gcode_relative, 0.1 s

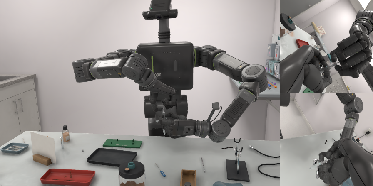R 446 -29 195, -6 6 -100, -44 90 8, 7, tips 17 31 107, 18 63 108, 6 43 74, -10 40 66, -22 39 59. L 437 -40 176, -65 -73 21, -75 67 2, 0, tips 18 -36 106, 19 -55 108, 7 -45 62, -11 -43 55, -23 -42 51. Base. Camera 1377 -71 502, -97 -5 -24, -4 100 -4

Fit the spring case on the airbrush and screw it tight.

T1 G91 G1 X-0.6 Y0.3 Z0.0 A0.2 B-0.1 C11.0 S7.1
